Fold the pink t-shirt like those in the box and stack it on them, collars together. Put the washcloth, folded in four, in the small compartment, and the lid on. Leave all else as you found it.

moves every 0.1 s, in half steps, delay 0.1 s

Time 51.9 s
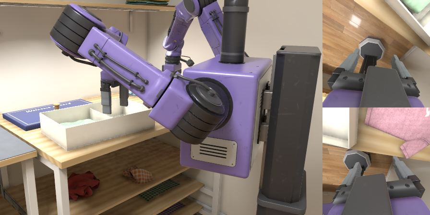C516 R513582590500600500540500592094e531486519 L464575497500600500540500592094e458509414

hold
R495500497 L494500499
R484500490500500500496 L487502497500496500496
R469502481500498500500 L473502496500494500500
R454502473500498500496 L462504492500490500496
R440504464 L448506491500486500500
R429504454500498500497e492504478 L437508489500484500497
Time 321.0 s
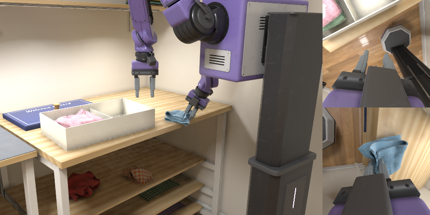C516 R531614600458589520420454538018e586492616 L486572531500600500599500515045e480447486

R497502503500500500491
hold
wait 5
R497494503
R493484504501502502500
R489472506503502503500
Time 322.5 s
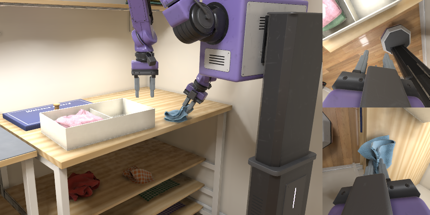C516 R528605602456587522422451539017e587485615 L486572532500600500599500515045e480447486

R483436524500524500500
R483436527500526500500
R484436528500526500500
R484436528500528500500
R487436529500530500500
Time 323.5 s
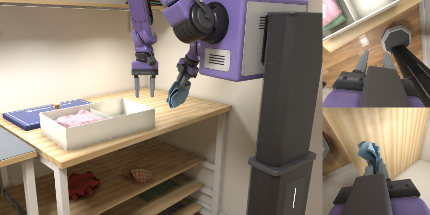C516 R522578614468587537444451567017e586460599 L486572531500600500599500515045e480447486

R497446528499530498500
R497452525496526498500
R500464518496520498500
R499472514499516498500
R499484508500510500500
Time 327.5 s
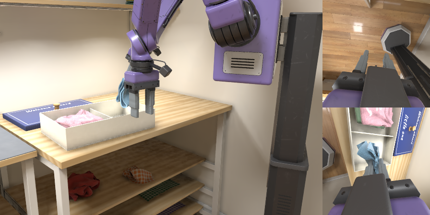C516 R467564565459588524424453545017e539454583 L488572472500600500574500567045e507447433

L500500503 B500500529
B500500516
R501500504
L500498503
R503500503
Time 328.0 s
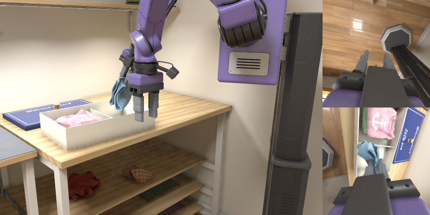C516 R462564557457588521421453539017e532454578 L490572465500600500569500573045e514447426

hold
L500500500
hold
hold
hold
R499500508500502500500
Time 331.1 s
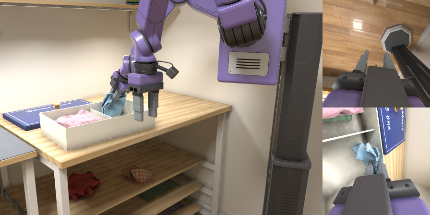C516 R446588591456574550451433556017e517477573 L490572465500600500569500573045e514447426

hold
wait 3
R500504503
R498508504503500500500
R497516505504500502500
R495520504505500503500
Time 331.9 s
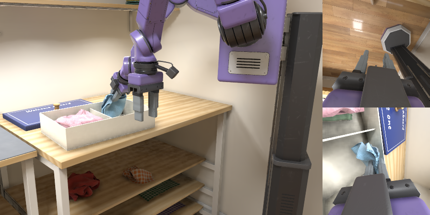C516 R446589592456574550451433556017e516479574 L490572465500600500569500573045e514447426

R503520495503500503500
R513516484500500500500e498508504
R523512474e501502517
R527506470496500498500
R529506469495500497500
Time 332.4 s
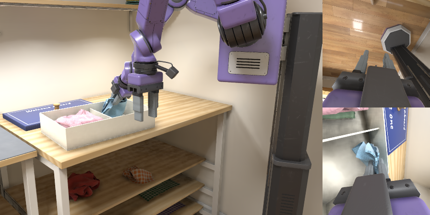C516 R447593591455573552452431555017e515482573 L490572465500600500569500573045e514447426

R529506469495500497500
R527508467495500494500
R527510467495500494500
R526512469492500494500
R529516469492500494500
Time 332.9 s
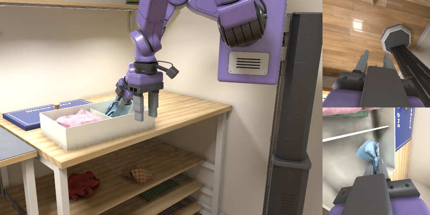C516 R454595583457576549450435557017e515480572 L490572465500600500569500573045e514447426

R527518470491500492500
R526522469488500489500e500504513
R521526475484500487500e499510527
R516528482482500484500e499514537
R508528491479500484500
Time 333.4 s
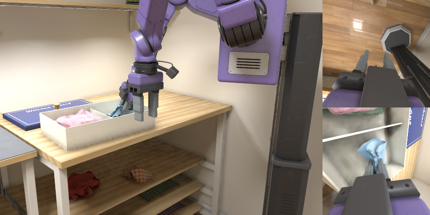C516 R459599577462582543446443562017e515480573 L490572465500600500569500573045e514447426

R503526500478500482500e499518540
R498526504478500482500e500522544
R497526505478500482500e501530551
R494526505482500484500e502536553
R494524508483500485500
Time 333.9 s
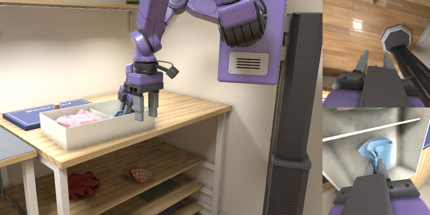C516 R460605576474592530440461569017e515485583 L490572465500600500569500573045e514447426

R495520507487500490500
R496516508489500493500
R498510504
hold
hold
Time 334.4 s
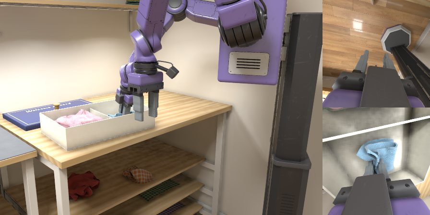C516 R459609577481596521437472572017e516491591 L490572465500600500569500573045e514447426

hold
R503504497499500498510
R506502495497500497519
R510502490495500494500
R510498487494500492510
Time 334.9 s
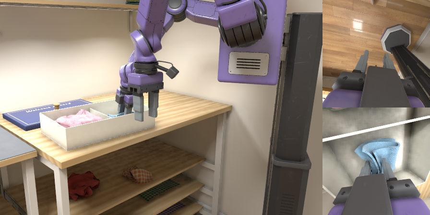C516 R459609577482596520437473573036e516491591 L490572465500600500569500573045e514447426

R511494486491500492500
R513492487491500492508
R513492487491500492500
R511492488492500494500
R508492491493500495500
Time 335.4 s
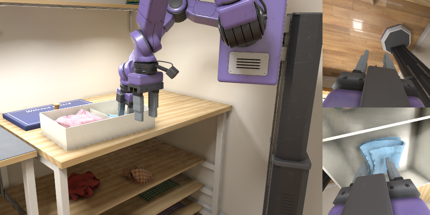C516 R462608574488598514435482574054e517491594 L490572465500600500569500573045e514447426

R506492492493500495500
hold
R502498499499500498503
hold
hold
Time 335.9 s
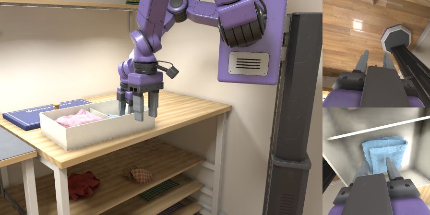C516 R463607573491599510435486574057e518491596 L490572465500600500569500573045e514447426

hold
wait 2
R500488500
R500474500499500498500
R500456500
R500442503496500498500
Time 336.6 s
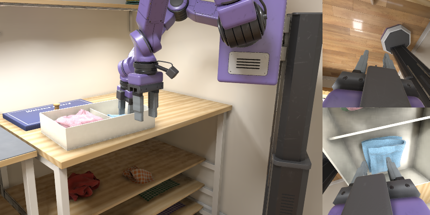C516 R463604573491599510435486574057e518490596 L490572465500600500569500573045e514447426

R497426505495504497500e523466528
R492418509492510496500
R484420515489522499500
R475428523487532503503
R466436531485540504500
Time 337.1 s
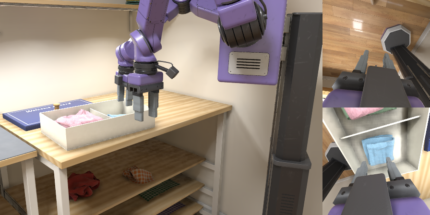C516 R462590574493600506439490578057e523482602 L490572465500600500569500573045e514447426

R459444539485542504500
R456456541485544504500
R455470542487542506500
R456480541491544508500
R456488541495544509503e497506500
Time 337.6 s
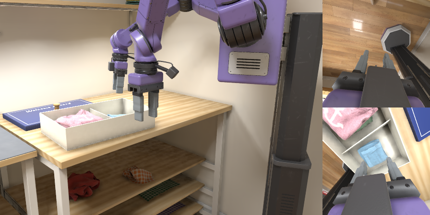C516 R452578583490599498469499595060e526480606 L490572465500600500569500573045e514447426

R456490538499544511500e492506494
R455492537502544512500e491506489
R454492538502544512500
R452494539502544512500
R452494539502544512500
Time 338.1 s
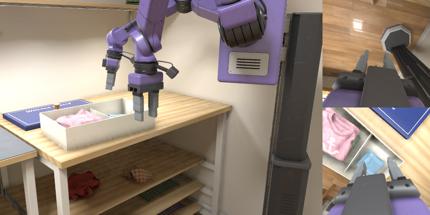C516 R443577590483598501498499600063e525481604 L490572465500600500569500573045e514447426

R454496538502542512500
R457496533502540512500
R462498529500534510500
R468498524501528507500
R477500519499520506500
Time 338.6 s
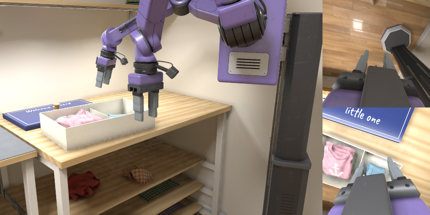C516 R433576598476597508531499595063e521484600 L490572465500600500569500573045e514447426

R488500510501512504500
R494498505
hold
hold
hold
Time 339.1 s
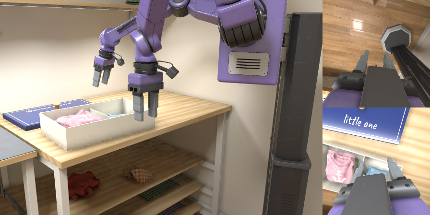C516 R430575600474596510538500593063e520486598 L490572465500600500569500573045e514447426

hold
R503500500 B501500500
R508500501 B503500501
R513500500 L499500498 B505500502
R514500499 B506500503
R519502498 B508500503
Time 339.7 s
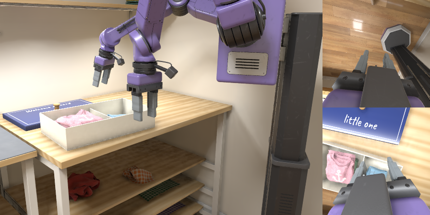C516 R430575600474596510537500593063e519485598 L489572465500600500569500573045e513447426

R524500498 L500500497 B510500504
R530500499500502500500 L500500497500498500500 B512500504
R533500499 B513500505
R537500501e517474515 B514500505
R540500501499502498500 B515500506
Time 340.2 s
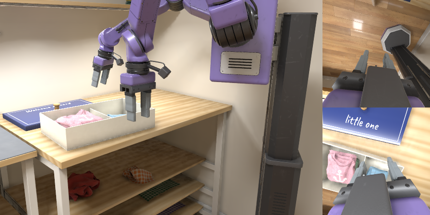C516 R429575599474596510536500593063e515480600 L484572465500600500567500574045e509447426

R542500501 L500500497 B516500506
R545500502500504500500 B517500506
R548502502 B517500506
R549500504 B517500506
R549500504499502498500 B517500506
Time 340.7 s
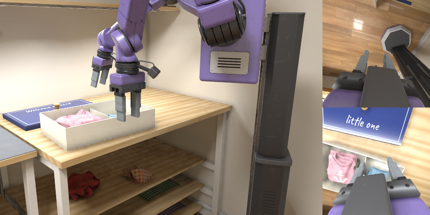C516 R428576599474596510536500593063e510473603 L477572465500600500565500576045e503447427

R549498504 B517500506
R547500503499504498500 B516500506
R544500503e520474502 B515500506
R542500504e518478503 B515500505
R541500503502502499500e518478503 B514500505
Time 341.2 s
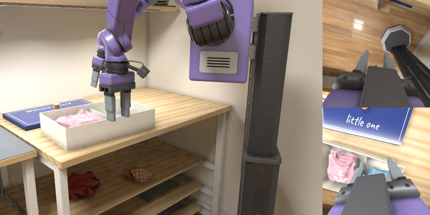C516 R429576598474596509536501593063e504466605 L470572465500600500564500577045e497447427

R538500505 L501500502 B512500504
R532500505500504500500 B510500504
R529500504 B509500503
R527498504 L501498502 B508500503
R521500504 B506500502
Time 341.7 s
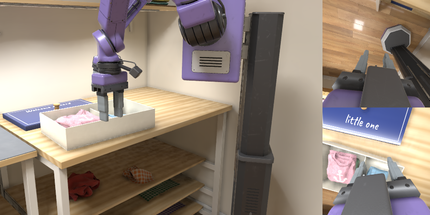C516 R429576599474596510537500593063e500462606 L465572465500600500563500578045e492447428

R514500504 B504500501
R509500505500502500500 L500500503500502500500
R508498506 B500500501
R509498508500502500500 B500500503
R508500506500502500500 L502500499 B500500505
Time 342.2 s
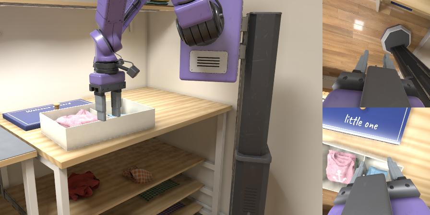C516 R430576600474596510537500593063e499460606 L463572465500600500563500578045e490447428

R506500508 L501500494500498500500 B500500507
R506500508502502499500 L499500493 B500500510
R510500512502504499500 L501500492499496498500 B500500512
R513500515 L501500492 B500500514
R515500521500506500500 L501500492 B500500516
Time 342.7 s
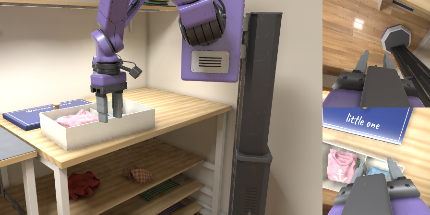C516 R429576598474596510536500593063e498460604 L465572461501600499559500581045e493447426

R517498525500506500500 L502500493502498499500 B500500518
R521500529500508500500 L502500493 B500500520
R524500532500508500500 L502502493500496500500 B500500521
R526500535500508500500 B500500522
R529500541500508500500e521492519 L502500496 B500500523
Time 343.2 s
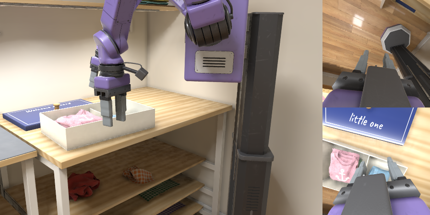C516 R427576595474596509534500594063e494458602 L469572454501600500552499585045e500447421

R531500544500510500500e522492521 L500500497 B500500524
R531500547500510500500 L502500496 B500500525
R532500546500512500500 L500500497502498499500 B500500525
R534500547500510500500 L500500497 B500500525
R535500549500512500500 B500500525
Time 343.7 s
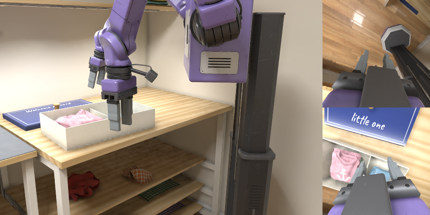C516 R426576594474596509533500595063e491456601 L475572446502600500543499590045e508447416

R535500549500512500500 B500500525
R536500551500512500500 B500500524
R533500550500512500500 B500500523
R533500550502512499500 L501500502 B500500523
R534500547502510499500 L500500503500502500500 B500500522
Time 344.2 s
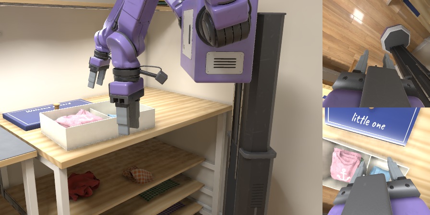C516 R426576594474596509533501595063e487454598 L481572439502600501535499594045e517447412

R532500546502510499500 B500500520
R531500544500510500500e520492518 L498498504 B500500518
R530500543500510500500e520494518 L498498504498502501500 B500500517
R527500540500510500500 L498498507 B500500515
R525500537500508500500 L498500507 B500500513
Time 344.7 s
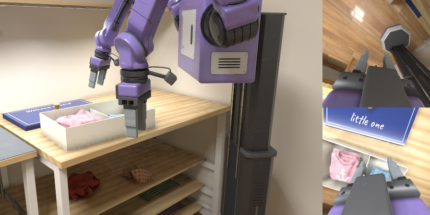C516 R427576595474596509533500594063e485452596 L486572435502600500530499595045e524447410

R521500532500508500500 L497500505500502500500 B500500510
R520500528500506500500 L497500505 B500500508
R516500523500506500500 L497498505500504500500 B500500506
R514500520 L498498507 B500500504
R511500517500504500500 L496498508
